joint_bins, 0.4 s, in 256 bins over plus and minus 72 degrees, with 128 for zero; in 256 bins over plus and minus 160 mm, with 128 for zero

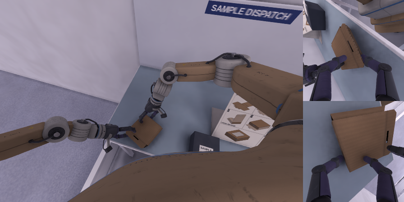R joints 65 20 -92 82 -61 -6 40, 345 -80 39, -10 36 -93, -26 89 37, 51, tips 0 -34 146, 0 34 147. L joints 56 31 -100 97 -27 -2 46, 291 24 48, -5 -71 -70, 4 70 -72, 33, tips 0 24 145, 0 -25 146. Torso joints 637. Base. Head -18 57. Camera 81 -20 643, 52 -17 -84, -31 -95 0

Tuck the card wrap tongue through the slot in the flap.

128 128 128 128 128 128 128 101 128 128 128 128 127 128 132 129 127 138 119 115 136 80 128 128 128 128 128 128 128 128 128 128 128 128
